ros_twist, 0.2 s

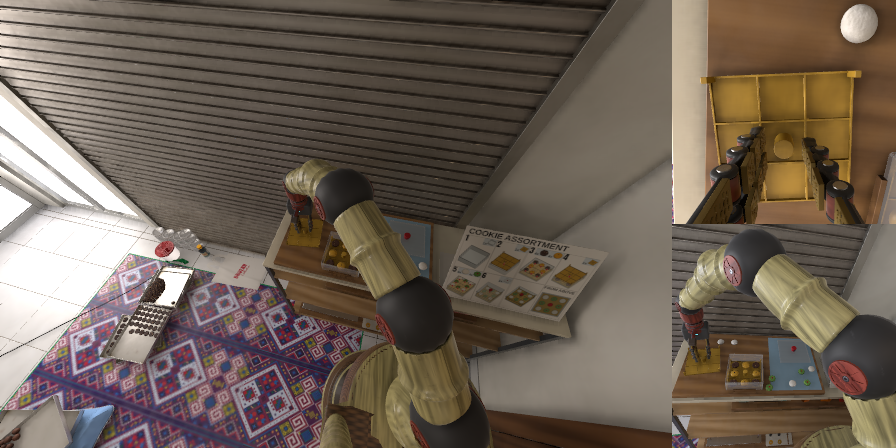R 593 416 62, 0 0 -100, 6 -100 0, 35. Base. Camera 36 185 944, 56 9 -83, 15 -99 -1

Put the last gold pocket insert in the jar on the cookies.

twist: {linear: {x: 0.001, y: 0.001, z: -0.044}, angular: {x: 0.00, y: 0.00, z: 0.00}}
gripper: {position: 0.035}
cmd_vel: {linear: {x: 0.000, y: 0.000}, angular: {z: 0.00}}
